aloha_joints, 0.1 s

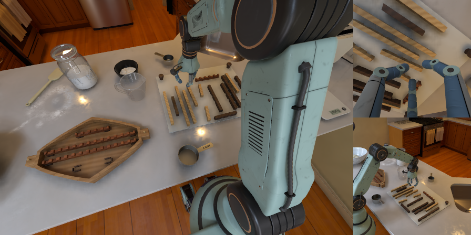R joints 1 22 94 1 56 2, 500 -7 101, -1 1 -100, 100 -5 -1, 37, tips 0 -16 146, 27 17 147, -28 17 147. Torso joints 276. Base. Camera 37 190 596, 49 -15 -86, -30 -96 0
[0.016, 0.383, 1.642, 0.009, 0.986, 0.030, 0.26, 0.000, -0.016, 0.146, 0.027, 0.017, 0.147, -0.028, 0.017, 0.147, 0.276, 0.000, 0.000, 0.000]

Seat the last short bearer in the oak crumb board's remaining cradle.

[0.118, 0.472, 1.495, 0.015, 1.040, -0.074, 0.26, 0.000, -0.016, 0.146, 0.028, 0.017, 0.147, -0.028, 0.017, 0.147, 0.276, 0.000, 0.000, 0.000]
